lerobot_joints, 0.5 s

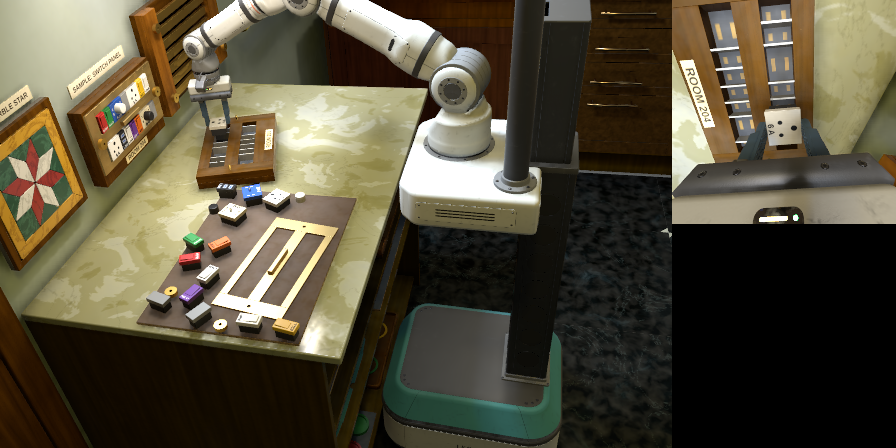R joints 10 58 63 0 59 61, 747 -121 98, 0 0 -100, 94 33 0, 46. Torso joints 580. Base. Camera -87 1347 940, 27 -75 -60, -96 -26 -9
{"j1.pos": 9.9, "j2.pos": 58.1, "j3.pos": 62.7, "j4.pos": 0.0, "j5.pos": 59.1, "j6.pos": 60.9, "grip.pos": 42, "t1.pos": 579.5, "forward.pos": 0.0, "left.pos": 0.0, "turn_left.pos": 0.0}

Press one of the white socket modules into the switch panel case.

{"j1.pos": 9.9, "j2.pos": 58.6, "j3.pos": 62.8, "j4.pos": -0.1, "j5.pos": 58.4, "j6.pos": 61.0, "grip.pos": 33, "t1.pos": 579.6, "forward.pos": 0.1, "left.pos": 0.0, "turn_left.pos": 0.0}
